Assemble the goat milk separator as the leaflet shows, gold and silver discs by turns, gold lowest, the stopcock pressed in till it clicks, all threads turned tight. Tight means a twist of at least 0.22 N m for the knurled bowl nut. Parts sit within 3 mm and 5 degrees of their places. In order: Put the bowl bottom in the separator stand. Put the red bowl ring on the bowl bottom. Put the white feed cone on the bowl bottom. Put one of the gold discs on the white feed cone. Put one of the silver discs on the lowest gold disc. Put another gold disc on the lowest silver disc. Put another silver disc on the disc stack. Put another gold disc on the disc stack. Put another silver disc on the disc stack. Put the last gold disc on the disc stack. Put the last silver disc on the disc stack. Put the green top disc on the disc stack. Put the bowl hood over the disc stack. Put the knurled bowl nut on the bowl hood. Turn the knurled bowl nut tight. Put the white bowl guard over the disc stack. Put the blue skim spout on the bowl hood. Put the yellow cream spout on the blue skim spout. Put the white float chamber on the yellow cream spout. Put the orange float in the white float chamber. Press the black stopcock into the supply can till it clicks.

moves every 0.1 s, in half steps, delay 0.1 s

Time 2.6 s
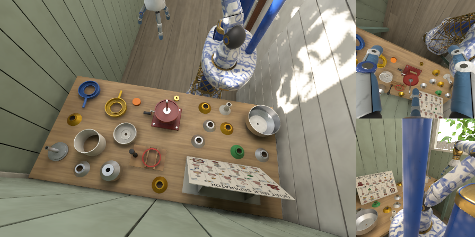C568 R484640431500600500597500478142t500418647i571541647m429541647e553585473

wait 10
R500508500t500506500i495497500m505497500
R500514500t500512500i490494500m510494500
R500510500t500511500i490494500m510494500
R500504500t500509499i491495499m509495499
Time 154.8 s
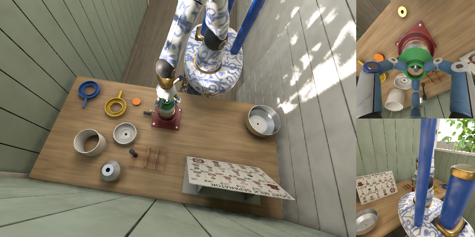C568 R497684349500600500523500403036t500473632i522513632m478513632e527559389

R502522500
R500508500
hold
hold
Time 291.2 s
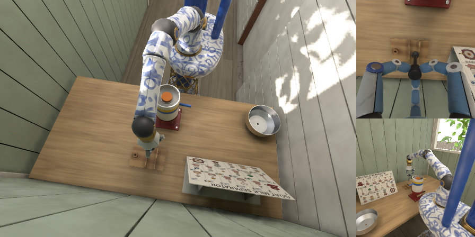C568 R480685293500600500581500442020t500480631i516509631m485509631e495601370

hold
hold
hold
hold
R502472500
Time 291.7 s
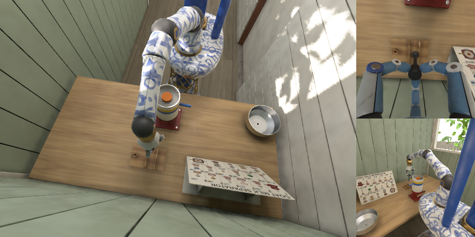C568 R480685293500600500581500442020t500480631i516509631m485509631e496601370

R510448504
R545450514
R581470524
R604486529
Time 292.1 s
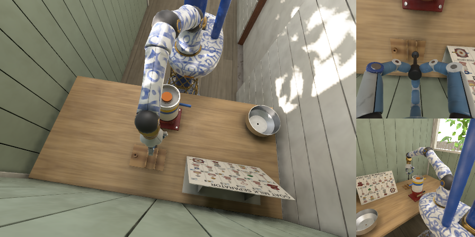C568 R489677296500600499581500442020t500480631i516509631m485509631e499592374

R608496531
R610502531
R610502531
R610500531
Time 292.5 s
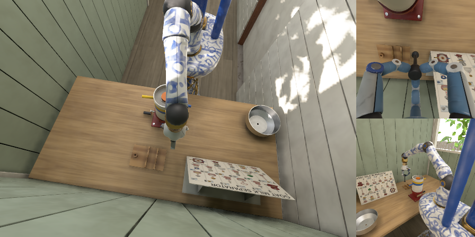C568 R512677302500600499581500442020t500480631i516509631m485509631e509582378

R610500531
R610502531
R610502531
R610502531
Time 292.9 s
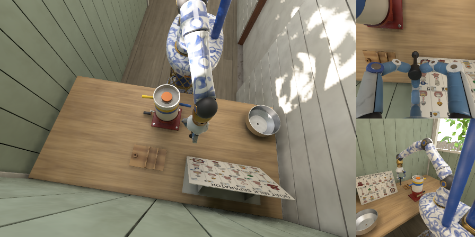C568 R535677309500600499581500442020t500480631i516509631m485509631e519577380

R610502531
R610502531
R610500531
R608502531
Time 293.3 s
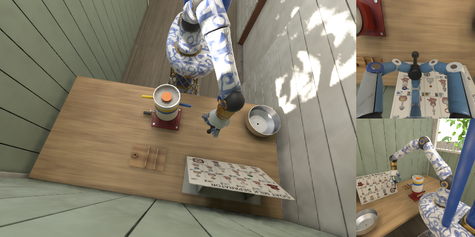C568 R559677315500600500581500442020t500480631i516509631m485509631e530576381

R608502531
R610502531
R610500531500500500500
R610502531
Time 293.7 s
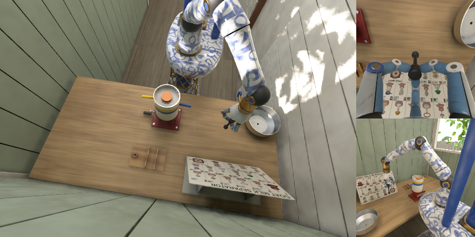C568 R582678322500600500581500442020t500480631i516509631m485509631e541577381

R610502531
R610502531
R608502531
R608502533
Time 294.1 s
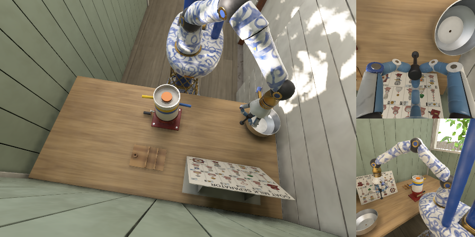C568 R605678328500600500581500442020t500480631i516509631m485509631e554581381

R610502533
R610502531
R608506529
R602520529
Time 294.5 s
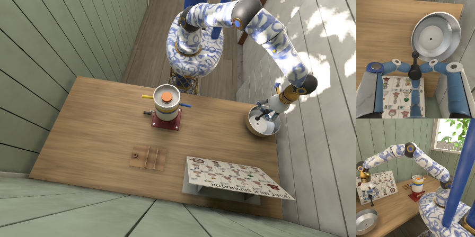C568 R628679334499600500581501442020t500480631i516509631m485509631e568590382

R589534526
R559540517
R528540507
R508524502
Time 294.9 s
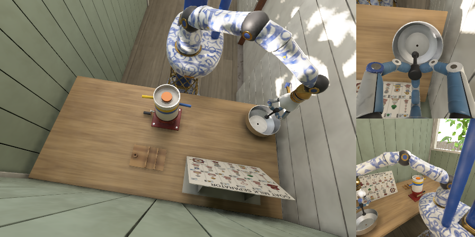C568 R641686338500600500581500442020t500480631i516509631m485509631e578600382

hold
R498500500
hold
hold
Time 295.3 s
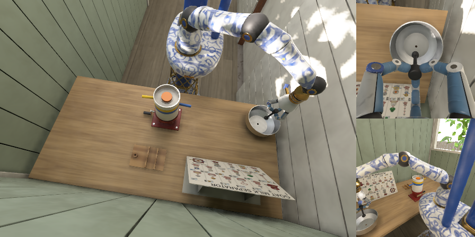C568 R641688338500600500581500442020t500480631i516509631m485509631e578600382

hold
R504518500
R508540500
R506558500
R502564500
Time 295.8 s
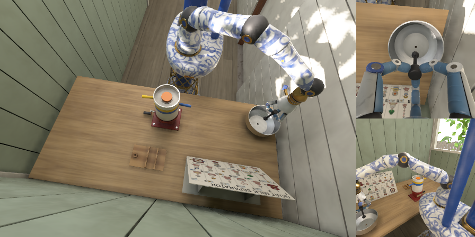C568 R642693338500600500581500442020t500480631i516509631m485509631e579604381

R500568500
R500566498
R500558498
R498544500
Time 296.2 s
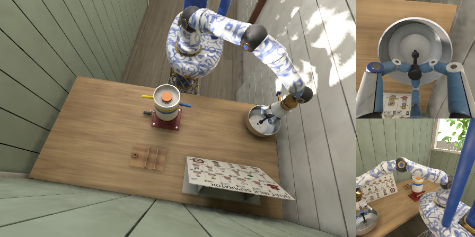C568 R642707338500600500581500442020t500480631i516509631m485509631e582612379

R498526500
hold
R500500500
hold
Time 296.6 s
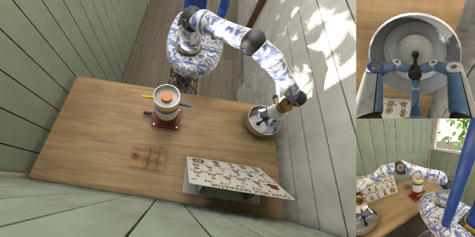C568 R642712338500600500581500442020t500480631i516509631m485509631e582613379

hold
R500504500t500507496i489492491m512493491
R500508500t500508496i488492491
R500510500
R500514500t500509496i487492491m513492491
R500518500
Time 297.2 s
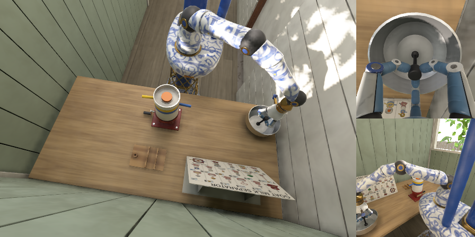C568 R643712338500600500581499442021t500480631i516508630m485508631e582614379

R498520500i486492490m513492490
Rt500510495i486493491
R498518500t500511494i485493490m514492490
Ri485492490m515492490
Rt500512494
Ri484492489m515491489
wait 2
R498512500
R498506500
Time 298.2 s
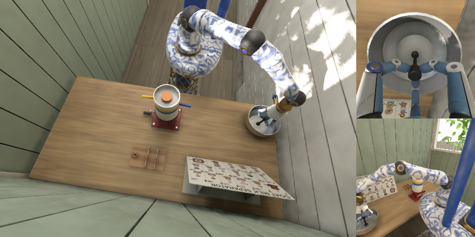C568 R643713338501600500581499442021t500480631i516508630m485508630e582614379

R498500500
R498494500
R500488498
R500484498t500510494i485492490m514492490
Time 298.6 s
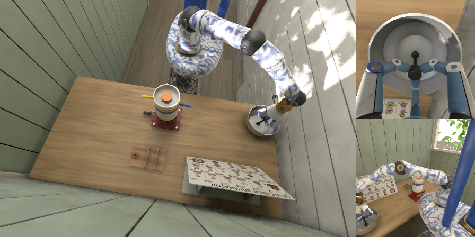C568 R642712338500600500581500442020t500480631i515509631m485509631e582613379

R500484500i487492490
Rt500509494m513492490
Rt500508495i488493491m512493491
hold
